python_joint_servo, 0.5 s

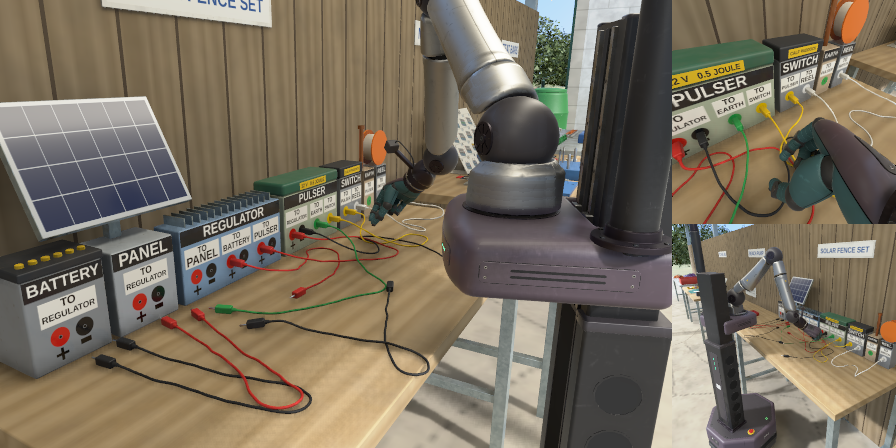R joints 64 48 -12 111 -56 -39 80, 316 -443 84, 53 16 -83, 28 -96 -1, 14, tips 15 26 124, 15 68 125, 6 43 74, -10 40 66, -22 39 60. Torso joints 743. Base. Camera 174 799 425, 18 -94 -27, -98 -19 0
arm.servo_j([1.116, 0.838, -0.217, 1.946, -0.985, -0.689, 1.391])
arm.gripper.move(0.014)
arm.move_thumb(0.015, 0.026, 0.124)
arm.move_index(0.015, 0.068, 0.125)
arm.move_middle(0.006, 0.043, 0.074)
arm.move_ring(-0.010, 0.040, 0.066)
arm.move_little(-0.022, 0.039, 0.060)
torso.move(0.743)
base.move(0.000, 0.000, 0.000)

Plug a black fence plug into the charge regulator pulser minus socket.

arm.servo_j([1.257, 0.905, -0.272, 1.777, -1.573, -0.963, 1.502])
arm.move_index(0.015, 0.067, 0.125)
arm.move_middle(0.006, 0.044, 0.074)
arm.move_little(-0.021, 0.039, 0.060)
